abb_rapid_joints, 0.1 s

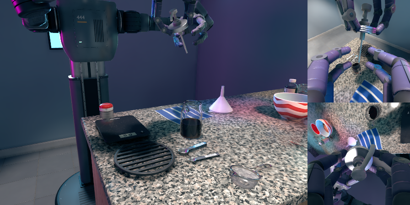R joints 95 6 -74 58 -68 89 -18, 593 224 397, -18 49 -85, -31 -85 -43, 57, tips 23 -37 175, 22 38 176, -22 35 175, -22 -35 175. L joints 91 111 -92 126 -47 36 -150, 554 294 350, 67 -60 -45, -71 -69 -14, 43, tips 22 32 176, 22 -30 176, -22 -29 176, -22 29 176. Torso joints 735. Camera 1281 -185 352, -87 40 -29, 42 91 0
T_ROB_R: MoveAbsJ [94.9,5.8,-73.8,58.0,-68.4,88.7,-18.3], vmax, fine, tool0;
T_ROB_R: g_MoveTo 56.6;
T_ROB_R: Set_thumb [23.2,-37.3,175.4];
T_ROB_R: Set_index [22.1,38.5,175.6];
T_ROB_R: Set_middle [-22.1,35.3,175.1];
T_ROB_R: Set_ring [-22.1,-34.7,175.0];
T_ROB_L: MoveAbsJ [90.6,111.2,-92.5,125.8,-47.4,36.3,-149.5], vmax, fine, tool0;
T_ROB_L: g_MoveTo 43.0;
T_ROB_L: Set_thumb [22.1,32.1,176.0];
T_ROB_L: Set_index [22.1,-30.1,175.6];
T_ROB_L: Set_middle [-22.1,-28.7,175.6];
T_ROB_L: Set_ring [-22.1,28.8,175.6];
Set_torso [735.3];

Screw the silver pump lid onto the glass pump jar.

T_ROB_R: MoveAbsJ [96.6,3.9,-74.3,53.9,-70.0,91.6,-32.6], vmax, fine, tool0;
T_ROB_R: g_MoveTo 41.9;
T_ROB_R: Set_thumb [22.3,-8.7,166.0];
T_ROB_R: Set_index [22.1,-4.3,159.1];
T_ROB_R: Set_middle [-22.1,-3.4,159.9];
T_ROB_R: Set_ring [-22.1,3.2,159.8];
T_ROB_L: MoveAbsJ [84.3,112.1,-99.3,131.4,-53.1,15.4,-144.8], vmax, fine, tool0;
T_ROB_L: g_MoveTo 89.6;
T_ROB_L: Set_thumb [22.1,57.3,176.0];
T_ROB_L: Set_index [22.1,-56.7,175.6];
T_ROB_L: Set_middle [-22.1,-55.8,175.6];
T_ROB_L: Set_ring [-22.1,55.4,175.6];
